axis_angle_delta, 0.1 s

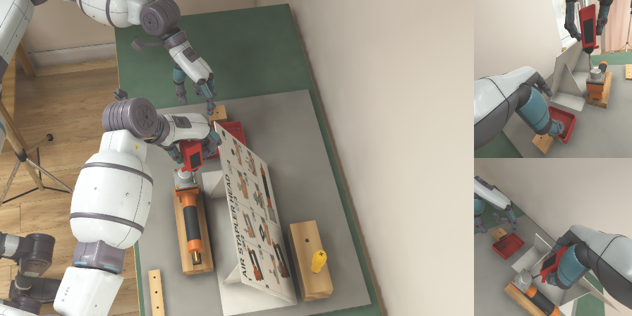R 699 132 311, 4 -3 -100, 91 42 2, 36, tips 18 28 153, 30 82 154, 6 85 153. L 689 353 192, 7 -35 -93, -84 49 -24, 48, tips 22 -11 153, 22 -104 155, 9 -54 93. Base. Camera 816 -545 1465, -1 50 -87, 100 4 2

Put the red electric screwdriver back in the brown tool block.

right position: 0.1 -0.1 -0.8; rotation: -0.59 0.73 -0.36 0.6; gripper: 2.1; thumb: 0.7 3.8 -1.2; index: -0.1 -2.2 -0.7; middle: 0.0 -1.4 -0.5
left position: 0.1 0.0 -0.1; rotation: 0.49 -0.11 0.86 0.1; gripper: 4.7; thumb: 0.0 0.1 0.0; index: 0.0 0.0 0.0; middle: 0.0 0.0 0.0
base: 0.0 0.0 0.0
